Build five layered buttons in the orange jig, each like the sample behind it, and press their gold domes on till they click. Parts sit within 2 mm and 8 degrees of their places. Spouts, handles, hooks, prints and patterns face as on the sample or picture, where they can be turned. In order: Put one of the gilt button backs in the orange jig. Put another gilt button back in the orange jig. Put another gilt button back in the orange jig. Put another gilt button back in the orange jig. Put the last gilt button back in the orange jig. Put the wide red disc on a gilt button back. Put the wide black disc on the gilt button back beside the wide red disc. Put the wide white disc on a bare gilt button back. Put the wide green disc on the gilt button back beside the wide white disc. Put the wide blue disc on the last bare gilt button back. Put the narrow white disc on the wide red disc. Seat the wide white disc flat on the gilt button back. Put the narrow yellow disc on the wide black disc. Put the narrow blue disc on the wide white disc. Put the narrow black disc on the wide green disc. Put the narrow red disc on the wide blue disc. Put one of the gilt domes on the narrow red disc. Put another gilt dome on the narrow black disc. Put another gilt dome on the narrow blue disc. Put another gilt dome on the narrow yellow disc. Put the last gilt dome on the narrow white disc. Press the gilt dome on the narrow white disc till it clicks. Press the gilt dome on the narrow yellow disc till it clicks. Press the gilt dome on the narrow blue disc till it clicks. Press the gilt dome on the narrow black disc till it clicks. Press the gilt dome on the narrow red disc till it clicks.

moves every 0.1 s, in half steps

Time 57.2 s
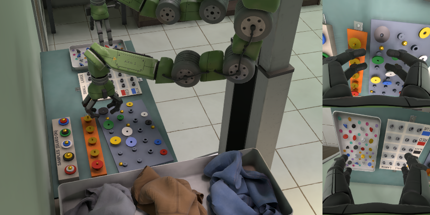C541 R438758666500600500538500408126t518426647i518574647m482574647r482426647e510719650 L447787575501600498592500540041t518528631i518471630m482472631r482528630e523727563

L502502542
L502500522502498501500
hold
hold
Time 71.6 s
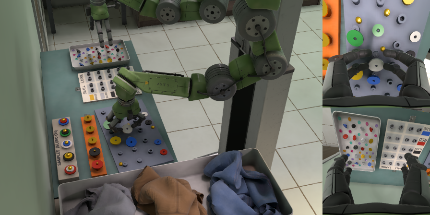C541 R438758666500600500538500408126t518426647i518574647m482574647r482426647e510719650 L468792563492598520592499539022t518521629i518483628m482476630r482524631e549734553

L456474472487500494500
L440478462484500495500
L431482455484500495500
L430488454484500495500
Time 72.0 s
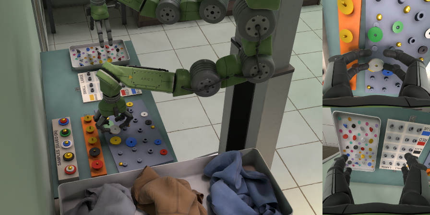C541 R438758666500600500538500408126t518426647i518574647m482574647r482426647e510719650 L456787555497599510592499539022t518521629i518483628m482476630r482524631e535729552

L432492453484500495500
L439494458483500496500
L449496467484500497500
L465500477488500498500
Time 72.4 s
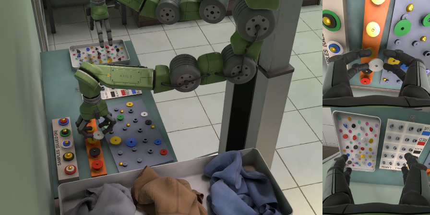C541 R438758666500600500538500408126t518426647i518574647m482574647r482426647e510719650 L443786546501600499592499539022t518521629i518483628m482476630r482524631e519723551

L480500487493500499500
hold
hold
hold
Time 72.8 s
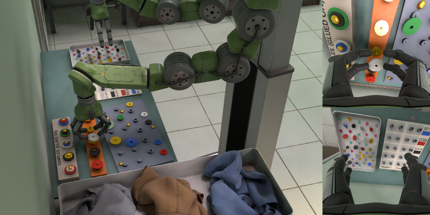C541 R438758666500600500538500408126t518426647i518574647m482574647r482426647e510719650 L440786545502600495592500539022t518521629i518483628m482476630r482524631e516721551

L503500500
L501500498
L498504506500500497500
L492508519501500496500
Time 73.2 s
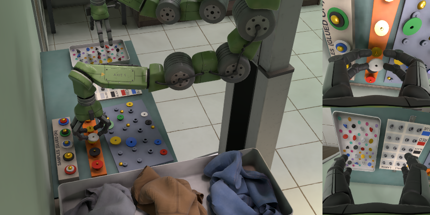C541 R438758666500600500538500408126t518426647i518574647m482574647r482426647e510719650 L440786545502600495592500540022t518521629i518483628m482476630r482524631e515721551

L493512525501500496500
L495512519504500495500
L498514509
L499512502
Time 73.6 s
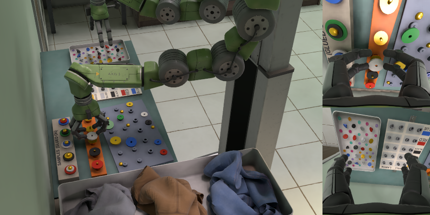C541 R438758666500600500538500408126t518426647i518574647m482574647r482426647e510719650 L438790549506600497592496539022t518521629i518483628m482476630r482524631e511719552

L503516500500500500500
L503518500
L504516501m500504498r500495498
L503508500t500502500i500496501m500502499r500498499
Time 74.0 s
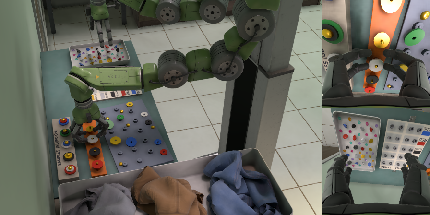C541 R438758666500600500538500408126t518426647i518574647m482574647r482426647e510719650 L438793549506600497592495539022t518521629i518483628m482476630r482524631e511720553

Lt500504501i500492502m500499500r500501500
Lt500504501i500492502
Lm500499500
L503500500
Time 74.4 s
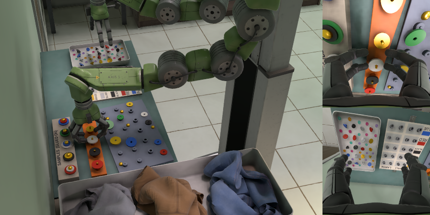C541 R438758666500600500538500408126t518426647i518574647m482574647r482426647e510719650 L438794549506600497592496539033t518525630i518476630m482474630r482526631e511721553

hold
L503494500
L504488498
L504478498
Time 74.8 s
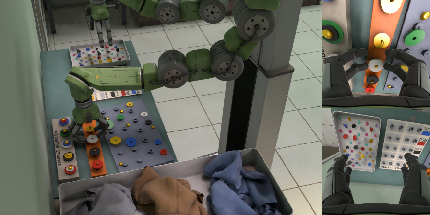C541 R438758666500600500538500408126t518426647i518574647m482574647r482426647e510719650 L438793549506600497592496539034t518525630i518475630m482474630r482526631e511720553

L503470500
L507468508506506502500t500503500i500496500m500497500r500503500
L515474520516514505500
L526482534525518507500i500497500m500498500
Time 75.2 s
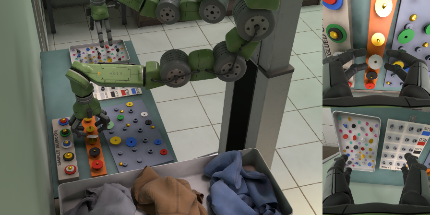C541 R438758666500600500538500408126t518426647i518574647m482574647r482426647e510719650 L439787551504600502594495535039t518528630i518472631m482472630r482528631e514720552

L533488545528520510500i500499500
L540494553527520511500
L539498557527520511500
L537502556527520511500
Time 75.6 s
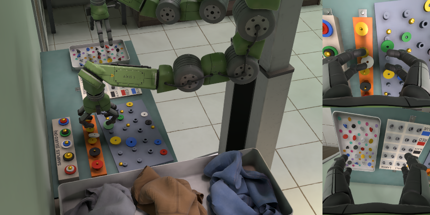C541 R439758666500600500538500408126t518426647i518574647m482574647r482426647e510719650 L446786563498598520598498521041t518528630i518471631m482472630r482529631e525725552

L534506550526520513500
L528506538523518513500
L521504528520514511500
L513502516512510507500
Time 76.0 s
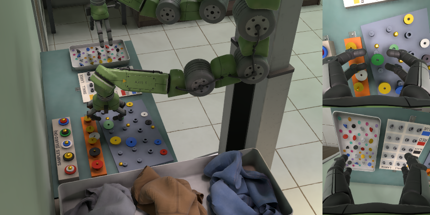C541 R438758666500600500538500408126t518426647i518574647m482574647r482426647e510719650 L451787571493594534600504509041t518528630i518471631m482472630r482529631e533729552

hold
hold
L501502498
L503516500
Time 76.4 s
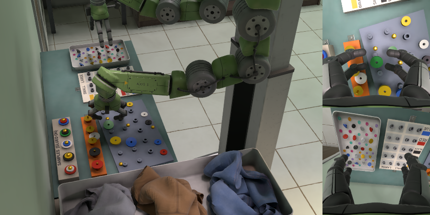C541 R438758666500600500538500408126t518426647i518574647m482574647r482426647e510719650 L452787573493592538600506506041t518528630i518471631m482472630r482529631e534730552

L503530500
L503534500
L501528498
L501518498
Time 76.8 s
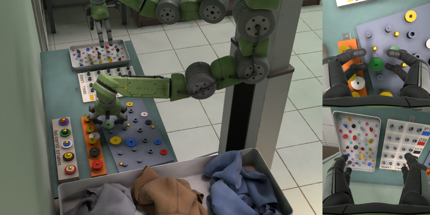C541 R438758666500600500538500408126t518426647i518574647m482574647r482426647e510719650 L452794573493592538600505506041t518528630i518471631m482472630r482529631e533732552

L503510500
L502504501
hold
hold
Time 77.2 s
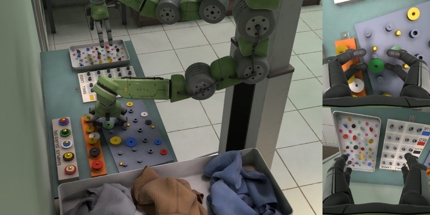C541 R439758666500600500538500408126t518426647i518574647m482574647r482426647e510719650 L452795573493592538600505506041t518528630i518471631m482472630r482529631e533732552

Lt500497500i500503500m500503500r500497500
Lt500494500i500505500m500505500r500495500
Lt500495500i500505500m500505500r500495500
Li500505500m500499500r500500499
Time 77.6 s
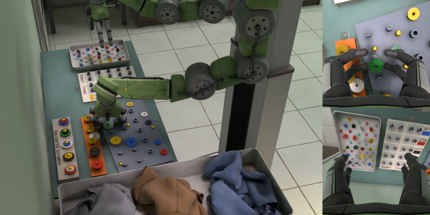C541 R438758666500600500538500408126t518426647i518574647m482574647r482426647e510719650 L452795573493592538600505506031t518523630i518476631m482474631r482526631e533732552

Lt500499500i500505500m500499500r500500499
Lt500498500
Lt500498500
Lt500502500m500501499
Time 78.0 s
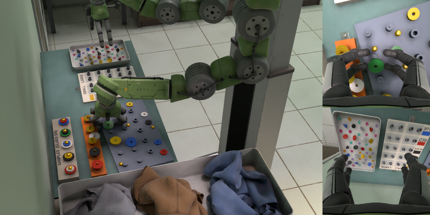C541 R438758666500600500538500408126t518426647i518574647m482574647r482426647e510719650 L452795573493592538600505506025t518521631i518480630m482473631r482526630e533732552

Lt500501499i500503499m500505498r500496499
Lt500498498i500506497m500508497r500493497
Lt500496498i500507496m500509497r500491497
hold
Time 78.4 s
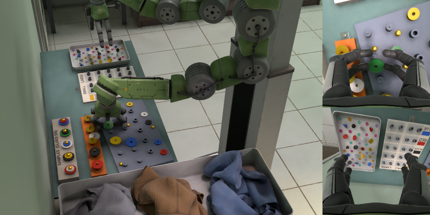C541 R438758666500600500538500408126t518426647i518574647m482574647r482426647e510719650 L452795573493592538600505506019t518520629i518485628m482475630r482525630e533732552

Li500503499
hold
hold
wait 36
L503494500
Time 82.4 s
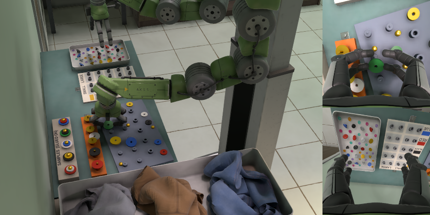C541 R438758666500600500538500408126t518426647i518574647m482574647r482426647e510719650 L452795573493592538600505506015t518519628i518488627m482475630r482525630e533732552

L503486500
L501478498
L498470496
L486462486490500497500
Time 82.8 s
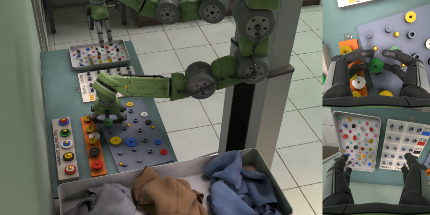C541 R438758666500600500538500408126t518426647i518574647m482574647r482426647e510719650 L451791573493592538600506506015t518519628i518488627m482475630r482524630e533731552

L469458472477500494500
L446462459472500493500
L436474449471500492500
L444486455475502493500
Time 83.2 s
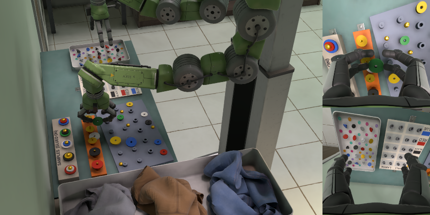C541 R439758666500600500538500408126t518426647i518574647m482574647r482426647e510719650 L442785564497598521600501505015t518519628i518488627m482475630r482524630e520723553

L461494469481502495500
L483498483488500498500
hold
hold
